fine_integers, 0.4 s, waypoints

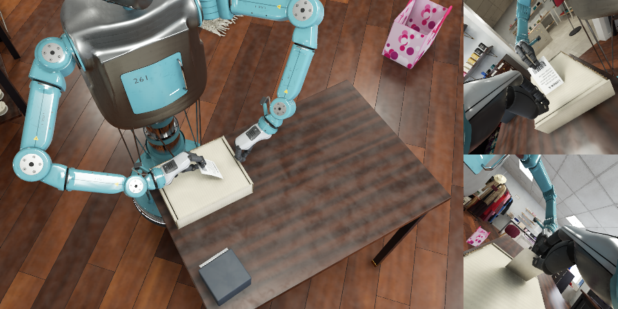R 383 14 149, 1 70 -72, 1 72 70, 0, tips 15 40 123, 21 51 124, 4 52 124. L 408 159 126, 1 -17 -99, -8 98 -17, 0, tips 14 -41 123, 21 -50 126, 4 -50 125. Base. Camera 1041 -193 1334, -46 23 -86, 48 88 -2
38273,1371,14941,248,29031,11775,0,1514,4015,12284,2134,5103,12407,429,5218,12359,40845,15861,12602,-1211,31241,-2646,0,1416,-4102,12332,2145,-5026,12559,365,-4998,12498,0,0,0

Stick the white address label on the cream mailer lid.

38177,-283,13489,384,28994,11750,0,1507,4754,12041,2021,4648,12194,453,5036,12308,40090,13620,12236,-1335,31159,-2751,0,1489,-4276,12274,2093,-4793,12426,417,-4958,12408,4,65,-1
